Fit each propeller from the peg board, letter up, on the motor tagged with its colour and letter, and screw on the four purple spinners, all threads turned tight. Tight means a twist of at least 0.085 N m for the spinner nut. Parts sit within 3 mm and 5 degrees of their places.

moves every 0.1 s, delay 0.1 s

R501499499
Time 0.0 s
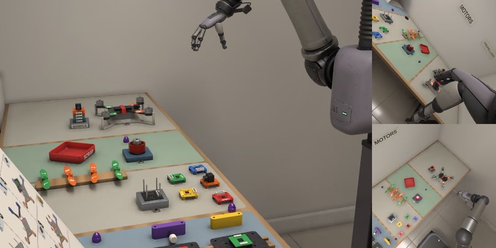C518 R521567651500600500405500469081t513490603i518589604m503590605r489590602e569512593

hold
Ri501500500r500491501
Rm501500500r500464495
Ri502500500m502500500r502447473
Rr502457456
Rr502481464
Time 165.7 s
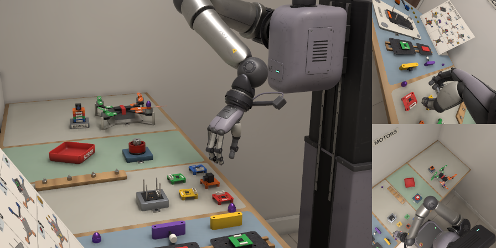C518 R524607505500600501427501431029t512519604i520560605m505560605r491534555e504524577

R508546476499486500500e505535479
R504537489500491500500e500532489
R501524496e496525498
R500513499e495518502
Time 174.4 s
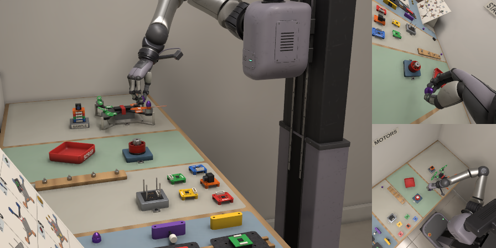C518 R467599611500600500444500417010t512528604i520551605m505550605r491536547e498522694

R494499550500474500500t502510497i499491497m500498499e533524539
R493499551500469500500t502509497i499492497
R494499553499464500500
R494499555499459500500i498491497
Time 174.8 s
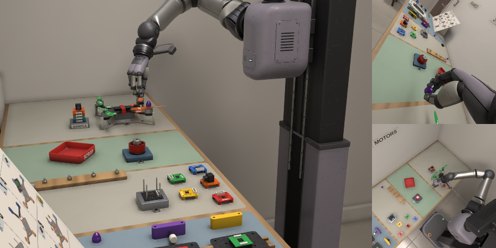C518 R465599628500600501468501405010t512528604i520551605m505550605r491536547e508528706

R495499558499454500500t502510497
R494499559499451500500t502512496
R494498559499450500500i498491497m500497499
R493498559499450500500
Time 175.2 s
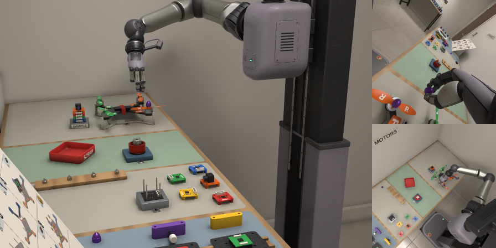C518 R463599646500600501515501401010t512528604i520551605m505550605r491536547e514538712

R493498560500450500500
R492498561500451500500
R492499562501452500500
R492503564501455500500
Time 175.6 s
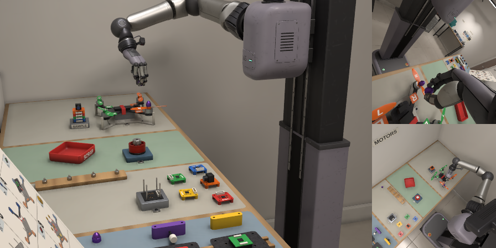C518 R461599665500600499563500422010t512528604i520551605m505550605r491536547e510536709

R492510563501457500500
R493522554501463500500
R495532542502470500500
R497532526502480500500t502510497m500498499
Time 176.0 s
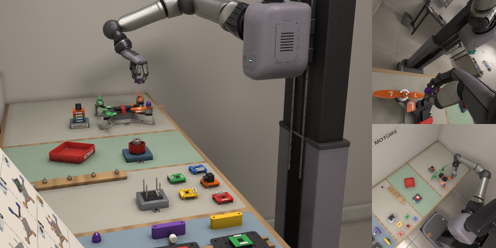C518 R458603684500600498590500456010t512528604i520551605m505550605r491536547e505535705

R499526513
R500516505501495500500t501508497i498492497m500499499
R500509501t501506498i498493497
Rt501507498m500499500
